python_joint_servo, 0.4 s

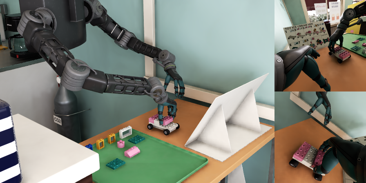R joints 56 23 -81 70 83 -43 -35, 558 -5 56, -1 1 -100, 31 95 0, 57, tips 15 11 124, 24 83 125, 6 84 125, -10 43 56. L joints 14 50 -32 98 83 -41 -13, 508 202 107, -8 -44 -90, -86 48 -16, 96, tips 15 12 123, 21 -106 124, 4 -106 125, -13 -107 122. Torso joints 471. Base. Camera 1084 -1497 776, -39 86 -34, 92 40 -3
right.servo_j([0.979, 0.394, -1.418, 1.223, 1.457, -0.744, -0.602])
right.gripper.move(0.057)
right.move_thumb(0.015, 0.011, 0.124)
right.move_index(0.024, 0.083, 0.125)
right.move_middle(0.006, 0.084, 0.125)
right.move_ring(-0.010, 0.043, 0.056)
left.servo_j([0.246, 0.865, -0.565, 1.709, 1.445, -0.713, -0.219])
left.gripper.move(0.096)
left.move_thumb(0.015, 0.012, 0.123)
left.move_index(0.021, -0.106, 0.124)
left.move_middle(0.004, -0.106, 0.125)
left.move_ring(-0.013, -0.107, 0.122)
torso.move(0.471)
base.move(0.000, 0.000, 0.000)

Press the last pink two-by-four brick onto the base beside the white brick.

right.servo_j([0.970, 0.393, -1.419, 1.220, 1.455, -0.738, -0.604])
right.gripper.move(0.042)
right.move_thumb(0.018, 0.053, 0.113)
right.move_index(0.022, 0.061, 0.122)
right.move_middle(0.005, 0.064, 0.120)
right.move_ring(-0.010, 0.042, 0.057)
